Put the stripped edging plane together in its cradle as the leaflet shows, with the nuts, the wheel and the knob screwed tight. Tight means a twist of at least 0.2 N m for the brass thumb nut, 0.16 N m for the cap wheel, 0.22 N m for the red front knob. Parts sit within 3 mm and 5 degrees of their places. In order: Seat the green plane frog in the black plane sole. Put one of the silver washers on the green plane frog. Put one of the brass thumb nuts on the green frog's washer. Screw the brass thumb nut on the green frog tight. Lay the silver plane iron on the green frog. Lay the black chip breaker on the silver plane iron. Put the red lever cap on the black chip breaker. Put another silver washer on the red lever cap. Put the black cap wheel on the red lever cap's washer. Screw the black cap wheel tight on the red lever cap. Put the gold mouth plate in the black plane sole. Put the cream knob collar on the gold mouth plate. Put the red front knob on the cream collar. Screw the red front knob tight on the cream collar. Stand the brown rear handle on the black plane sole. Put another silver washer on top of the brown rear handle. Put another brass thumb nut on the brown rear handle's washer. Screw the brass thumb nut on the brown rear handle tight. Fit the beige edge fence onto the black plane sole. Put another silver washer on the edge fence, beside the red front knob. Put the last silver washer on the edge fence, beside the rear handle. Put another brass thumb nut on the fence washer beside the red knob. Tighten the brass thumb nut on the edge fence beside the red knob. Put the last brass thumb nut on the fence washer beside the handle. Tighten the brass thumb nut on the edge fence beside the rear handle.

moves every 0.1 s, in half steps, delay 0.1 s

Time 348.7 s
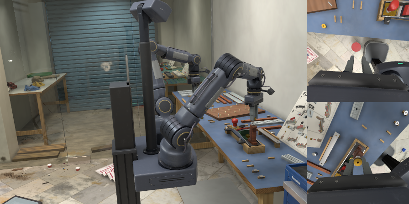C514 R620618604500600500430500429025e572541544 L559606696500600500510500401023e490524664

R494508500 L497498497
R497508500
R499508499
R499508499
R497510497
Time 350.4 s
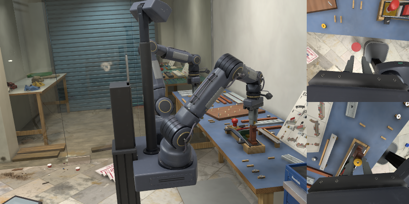C514 R619623605500600500415500448025e572540546 L559606696500600500510500401023e490524664

R499498499500586500500
R500498497501588499500e489494512
R500498497501580499500
R500498497501554499500
hold
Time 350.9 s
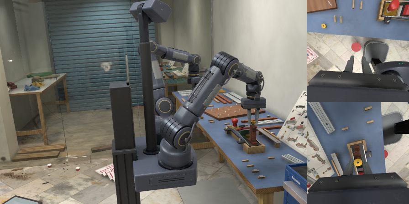C514 R619623605500600500401500513025e569539549 L558606696500600500510500401023e490525664

hold
hold
R500498497500498500514
R500498497500488500506
R500498497500450500500
R500498497501410499500
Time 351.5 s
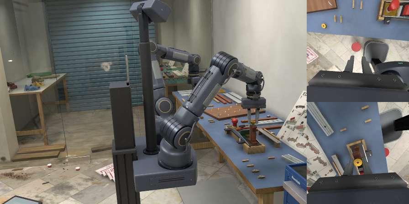C514 R619623605500600500400500502025e570539549 L558606696500600499510499401023e490525664

R500498497500386500500
R497498497499382499500
R497498500499380499500e523518478
R496498499500382500500
R499500499500380500500
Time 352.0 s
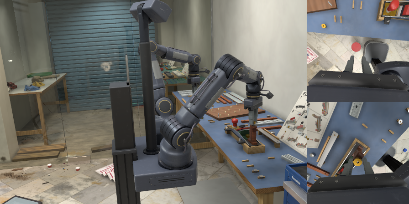C514 R619623605501600500446501416031e574543543 L559606696500600499510499401023e490525664

R500500497500382500500
R499500499499382499500
R499498499499384499500
R497498497497382500500e522524482
R497498497499382501500
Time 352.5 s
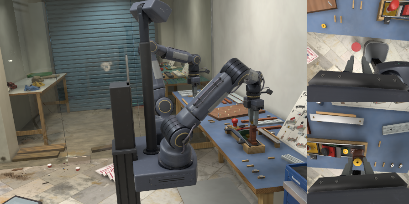C514 R619623605501600500545500411031e579547539 L558606696500600499510499401023e490525664

R499500499500382500500
R499500499500382500500
R497500497499382499500
R497498497499382499500e518524486
R499498499500384500500
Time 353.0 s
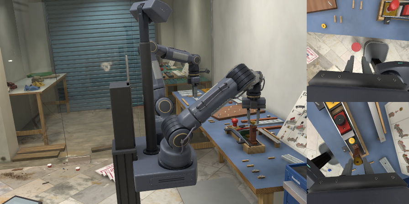C514 R619623604501600500600499495031e583552536 L558606696500600499510499401023e490525664

R499500499500384500500
R499498499499384499500
R497500497499382499500e519526490
R499498499500382500500
R500500497500388500490
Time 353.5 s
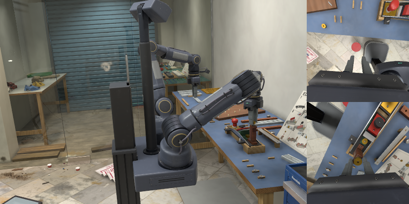C514 R619623604500600500556500583031e588558533 L559606696500600500510500401023e490525664

R499498499500430500500
R497498497500482500500
R499498499500544500500
R497500497500590500500e492486506
R497500497500614500500
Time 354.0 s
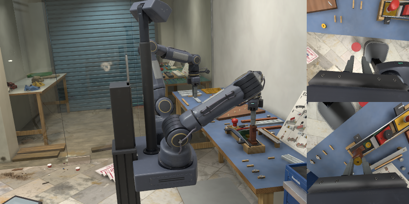C514 R619623604500600500557500583024e587558533 L558606696500600500510500401023e490525664

R497498497500616500496
R499498499500616500500
R499498499501618499500e486482509
R499498499501618499500
R499498499503616500500
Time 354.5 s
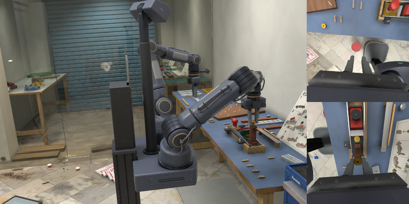C514 R619623604500600500600500494023e584553535 L559606696500600500510500401023e490525664

R500498500503618500500
R500498500500620500500
R501498499500616500500e487482515
R501498499501616499500
R501498499501618499500
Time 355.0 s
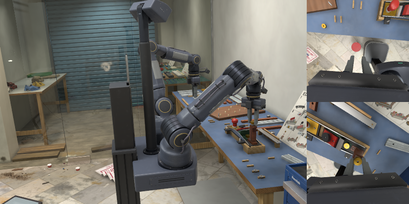C514 R619623605500600500536500407023e579547539 L559606696500600500510500401023e490524664

R501498499501620499500
R503498497501618499500e482486514
R501498496501618499500
R501498496501620499500
R501498496501620499500
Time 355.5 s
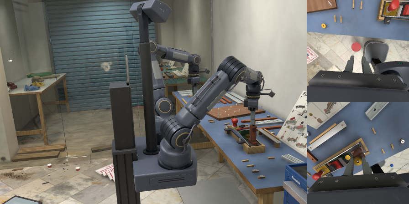C514 R619623605500600500447500415023e574543544 L559606696500600499510499401023e490525664

R501498496501620499500
R501498496500620500500e484486518
R500498494500618500500
R500498494500610500500
R500498494499572499500
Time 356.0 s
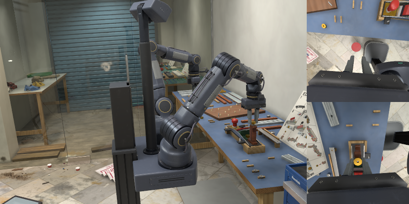C514 R619623605500600501400500509023e570539549 L559606696500600499510499401023e490525664

hold
hold
hold
R500498494500498500515
R498498493500488500507
R498498493499450499500
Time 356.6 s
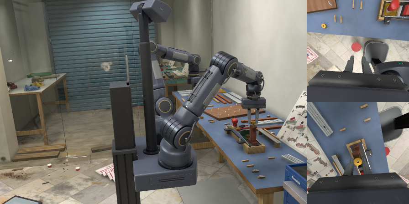C514 R619623605500600501401500512023e569539550 L559606696500600499510499401023e490525664

R498498493499408499500
R498498496499384499500e521516476
R499500499499380499500
R499500499499382499500
R499498499499384501500
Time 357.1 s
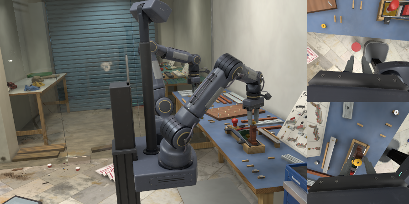C514 R619623604501600500430501429038e573541545 L559606696500600499510499401023e490525664

R499498499499380501500
R499500499500382500500e523520480
R497500497500382500500
R497500497499382499500
R499498499499384499500
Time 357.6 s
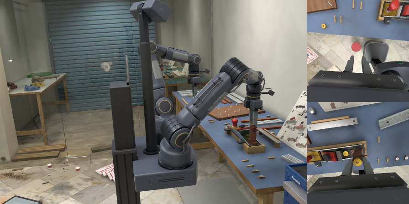C514 R619623604500600500525500403030e578546540 L559606696500600500510500401023e490525664

R499498499500380500500e522524482
R500498497500382500500
R497500497500382500500
R497500497499382499500
R497498497499384499500e519526488
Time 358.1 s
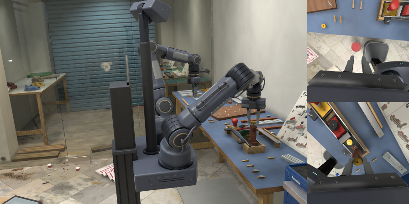C514 R619623604500600500597500474030e582551536 L559606696500600499510499401023e490525664

R499498499499384499500
R499500499500384500500
R499500499500382500500
R499500499499382499500e518526492
R499498499499382499500
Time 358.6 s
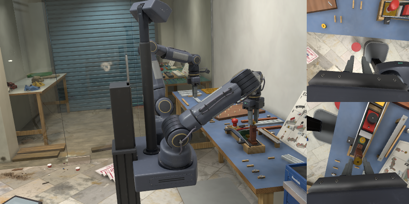C514 R619623604501600500572499569030e587557533 L559606696500600500510500401023e490525664

R497498497500390500491
R499498499500432500500
R499498499500482500500
R497500497500544500500e497496503
R497500497500590500494
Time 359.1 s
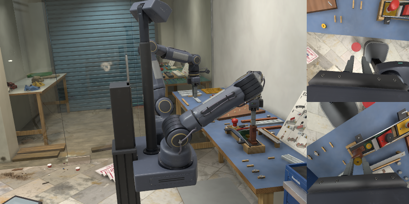C514 R619623605500600500540499592025e588559532 L558606696500600499510499401023e490525664

R497500497500612500500
R497500497500616500500e486478509
R499500499500618500500
R499500499501618501500
R499500499503616500500
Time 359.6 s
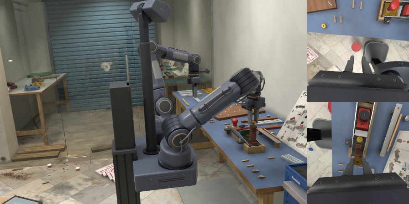C514 R619623604500600500599500514024e584554535 L558606696500600500510500401023e490525664

R499500499501616499500e485480511
R499500499500614500500
R500500497500618500500
R500500497500620500500
R500500497500618500500e485484514
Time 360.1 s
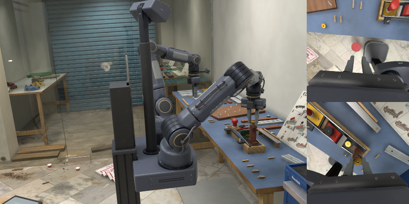C514 R619623605500600500555500417024e580548539 L558606696500600500510500401023e490525664

R501500499501620499500
R500498497501620499500
R500498497501620499500
R500498497500616500500
R501498496500618500500e487486515
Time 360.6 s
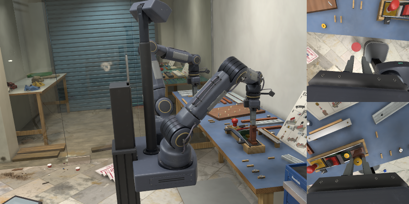C514 R619623605500600500465500406024e575543543 L559606696500600500510500401023e490525664

R501498496501618499500
R501498496501616499500
R501498496501618499500
R501498496500618500500
R500498494500608500500e484492518
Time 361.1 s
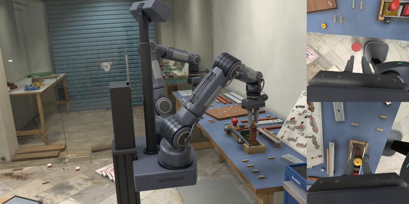C514 R619623605500600501401500483024e571539548 L558606696500600500510500401023e490524664

R500498494500570500500
R500498494499530499500
R498498496499506499500
hold
hold
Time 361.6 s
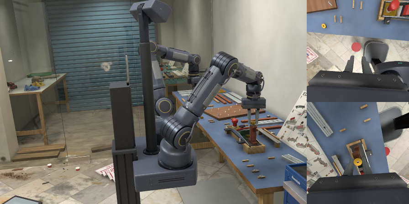C514 R619623605500600500401500515024e569539550 L559606696500600500510500401023e490525664

R498498496500496500514
R498498496500488500506
R498498496499450499500
R500498497499410499500
R499500499500384500500
R499500499500382500500e523516475
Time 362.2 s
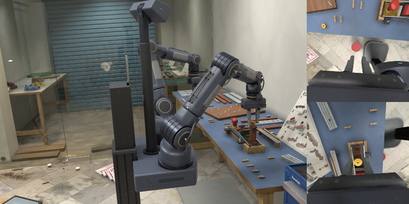C514 R619623605500600500404500472030e571540547 L559606696500600500510499401023e490525664

R497500497500384500500
R497498497500384500500
R497498497499382499500
R499498499499382499500
R499498499500380500500e523522480
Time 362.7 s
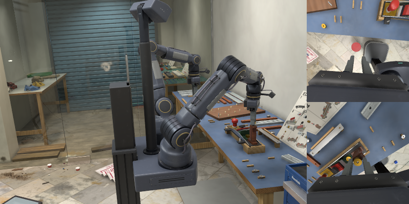C514 R619623604501600500474500403030e576544542 L559606696500600499510499401023e490525664

R500500497500382500500
R498500496499384499500
R499498499499384499500
R497498500500382500500e521524486
R499500499499382501500
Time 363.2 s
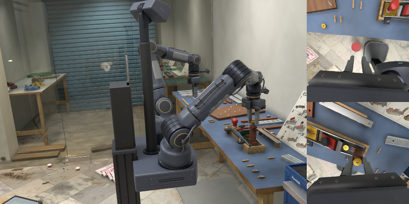C514 R619623604501600500571500430030e581549537 L558606696500600499510499401023e490525664

R499500499499384499500
R499498499499384499500e518524486
R497498497500386500500
R497498497500384500500
R499500499500382500500
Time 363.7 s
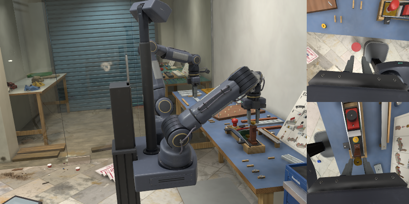C514 R619623604500600501594499534030e585555534 L559606696500600500510500401023e490525664

R499500499499382499500e518526492
R499498499499384499500
R497498497499390499491
R497500497500428500500
R499500499500480500500
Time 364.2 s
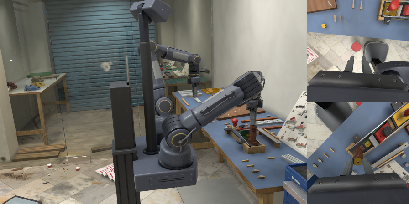C514 R619623604501600500533500595030e588560532 L559606696500600500510500401023e490525664

R499500499500544500500e497498503
R497498497500590500500
R497498497500614500494
R499498499500618500500
R499498499503618500500e488480508
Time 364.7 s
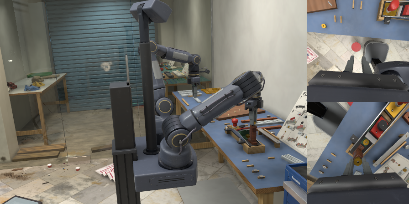C514 R619623604500600500579500562025e586556534 L559606696500600500510500401023e490525664

R499498499503618500500
R499498499500616500500
R499498499500618500500
R500498497500618500500e485480511
R500498497501616499500
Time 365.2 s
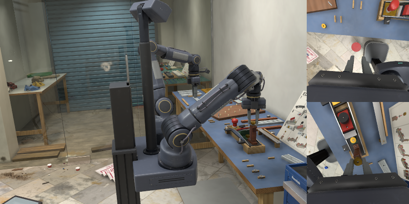C514 R619623604500600500589500454025e582550537 L558606696500600500510500401023e490525664

R500498497501616499500
R500498497501620499500
R500498497500618500500e484484515
R500498497500616500500
R500498497501620499500
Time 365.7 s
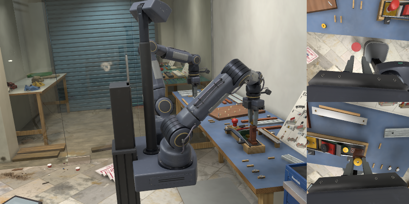C514 R619624605500600500516500401025e578546541 L558606696500600500510500401023e490525664

R500498497501616499500
R500498497501618499500e484484515
R500498497501618499500
R501498496501620499500
R501498496501620499500
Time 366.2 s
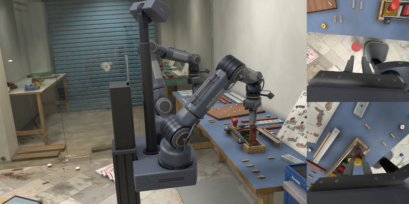C514 R619624605500600500417500444025e573541546 L559606696500600500510500401023e490525664

R501498496501620499500
R501498496500612500500e484490518
R500498494500572500500
R498498496500530500500
hold
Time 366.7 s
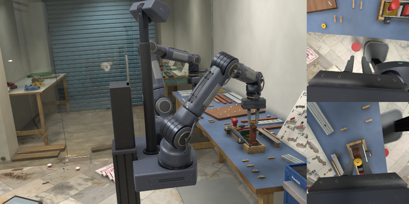C514 R619624605500600500401500514025e570539549 L559606696500600499510499401023e490525664

hold
R498498496500496500515
R498498496499488499506
R498498496499450499500
R498498496500410500500
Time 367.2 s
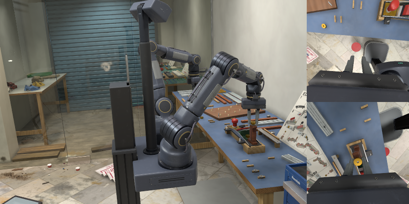C514 R619624605500600500400500510027e570539549 L559606696500600499510499401023e490525664

R500498497500386500500
R499498499500380500500e521518476
R497498500500382500500
R497500497500382500500
R497500497499384499500
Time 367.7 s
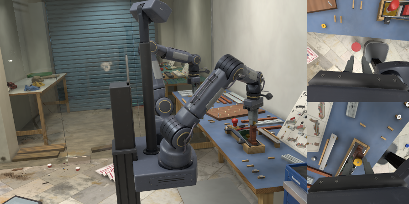C514 R619623605500600500438501422031e575543543 L559606696500600499510499401023e490525664

R497500497499382499500e522518479
R499498499500382500500
R500498497500382500500
R499500499499382499500
R497498500499382499500
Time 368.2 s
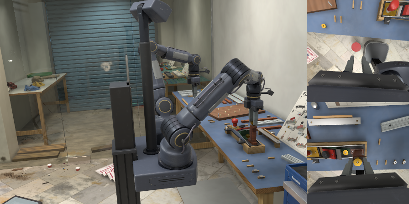C514 R619623604501600500545500411031e579547539 L559606696500600500510499401023e490525664

R499498499499382499500e522526485
R498498496499382501500
R498500496499384501500
R499500499500384500500
R497500500499384499500
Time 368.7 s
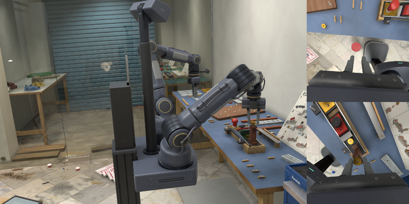C514 R619623604500600500599500484031e584553535 L559606696500600500510500401023e490525664

R499498499499384499500e516526488
R499498499500384500500
R497500497500384500500
R497500497500382500500
R496500499500388500490e515524492
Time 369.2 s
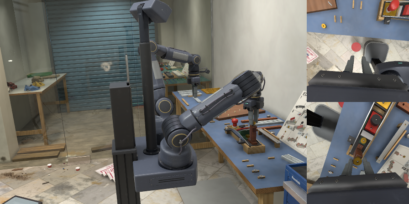C514 R619623604500600500565500576031e587559533 L559606696500600500510500401023e490525664

R499498499500428500500
R499498499500480500500
R499498499501544499500
R500498497501590499500
R500498497500612500500e488480508
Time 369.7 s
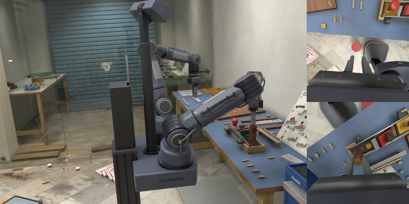C514 R619624605500600501547499588025e587558533 L559606696500600500510500401023e490525664

R500498497500620500494
R500498497500620500500
R500498497500620500500e485478511
R500498497500616500500
R500498497500616500500
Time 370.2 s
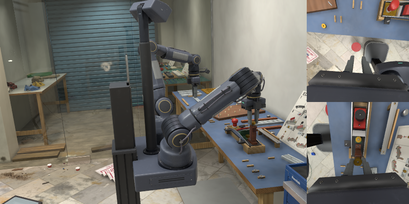C514 R619624605500600500600500504025e584553535 L558606696500600500510500401023e490525664

R500498497500618500500
R500498497501618499500e485482511
R500498497501618499500
R500498497501618499500
R500498497500620500500
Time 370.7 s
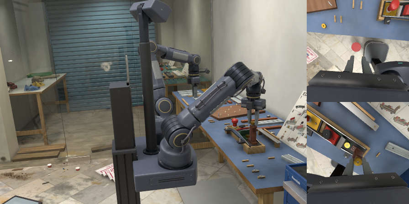C514 R619624605500600500555500416025e579548539 L559606696500600500510500401023e490525664

R500498497500618500500
R500498497501618499500e484484515
R500498497501616499500
R500498497501618499500
R500498497501618499500
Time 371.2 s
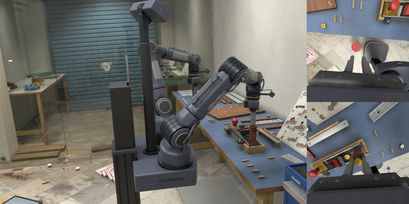C514 R619624605500600500455500411025e575543544 L559606696500600500510500401023e490525664

R500498497501616499500
R500498497500616500500e485488516
R500498497500620500500
R500498497501610499500
R500498497501574499500
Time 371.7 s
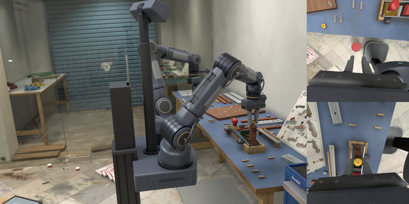C514 R619624605500600500400500492025e570540549 L559606696500600500510500401023e490525664

hold
hold
R500498497500500500500
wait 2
R500498497500498500514
R500498497500488500506
